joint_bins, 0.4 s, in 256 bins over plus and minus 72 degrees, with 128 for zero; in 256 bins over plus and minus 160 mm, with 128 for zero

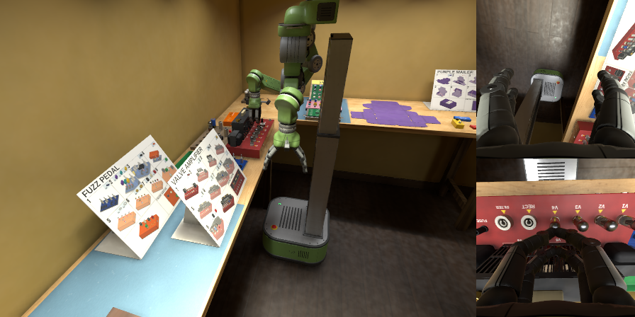R joints -46 -32 61 87 113 157 69, 296 32 142, -1 0 -100, 0 100 0, 0, tips 19 -6 147, 18 6 147, -18 6 147, -18 -6 147. L joints 96 -29 88 54 118 151 -151, 45 575 203, 0 0 -100, 99 12 0, 126, tips 18 74 147, 18 -74 147, -18 -74 147, -18 74 147. Torso joints 839. Base. Camera -44 1382 722, 28 -81 -51, -95 -30 -4

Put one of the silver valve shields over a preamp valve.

128 128 129 127 127 129 127 0 128 131 126 128 124 125 128 124 125 128 132 125 128 128 127 128 128 128 128 255 128 128 128 128 128 128 128 128 128 128 128 128 128 128 128 128
